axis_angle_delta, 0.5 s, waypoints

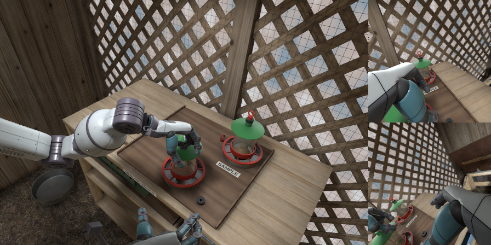R 604 -46 225, 33 82 -47, 93 -38 0, 119, tips 21 -14 152, 30 130 154, 6 130 155. L 711 157 216, 29 -31 -91, -87 -48 -12, 32, tips 21 -22 153, 22 -95 154, 8 -54 92. Base. Camera 554 -372 823, 19 74 -64, 97 -24 2

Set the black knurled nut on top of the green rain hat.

right position: 0.0 0.0 0.0; thumb: 0.0 0.0 0.0; index: 0.0 0.0 0.0; middle: 0.0 0.0 0.0
left position: 3.8 -4.7 -12.6; rotation: 0.55 0.32 -0.77 34.5; gripper: 3.2; thumb: 0.0 0.0 0.0; index: 0.0 0.1 0.0; middle: 0.0 0.0 -0.1
base: 0.0 0.0 0.0
